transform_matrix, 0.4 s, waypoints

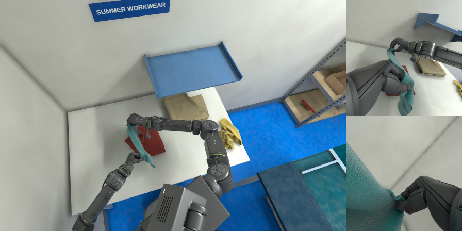R 632 -58 191, 48 38 -79, 62 48 62, 1, tips 17 26 105, 18 40 105, 6 39 106, -11 38 102, -23 47 92. L 388 -13 241, -24 -79 -56, -97 17 18, 0, tips 14 -34 105, 19 -48 107, 4 -43 107, -10 -38 102, -23 -40 92. Base. Camera 119 49 1214, 35 -32 -88, -59 -80 6
right matrix: -0.617 0.621 0.484 0.632 0.787 0.484 0.382 -0.058 0.003 0.617 -0.787 0.191; gripper: 0.001; thumb: 0.017 0.026 0.105; index: 0.018 0.040 0.105; middle: 0.006 0.039 0.106; ring: -0.011 0.038 0.102; little: -0.023 0.047 0.092
left matrix: 0.044 -0.969 -0.243 0.388 -0.590 0.171 -0.789 -0.013 0.806 0.178 -0.564 0.241; gripper: 0.000; thumb: 0.014 -0.034 0.105; index: 0.019 -0.048 0.107; middle: 0.004 -0.043 0.107; ring: -0.010 -0.038 0.102; little: -0.023 -0.040 0.092
base: 0.000 0.000 0.000

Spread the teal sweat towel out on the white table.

right matrix: -0.617 0.618 0.488 0.641 0.787 0.488 0.378 -0.018 -0.004 0.617 -0.787 0.169; gripper: 0.000; thumb: 0.015 0.052 0.095; index: 0.015 0.026 0.098; middle: 0.004 0.031 0.102; little: -0.023 0.046 0.091
left matrix: 0.039 -0.968 -0.246 0.397 -0.589 0.176 -0.788 0.033 0.807 0.176 -0.564 0.214; thumb: 0.015 -0.052 0.098; index: 0.017 -0.032 0.101; middle: 0.004 -0.034 0.103; ring: -0.010 -0.039 0.102; little: -0.023 -0.041 0.092
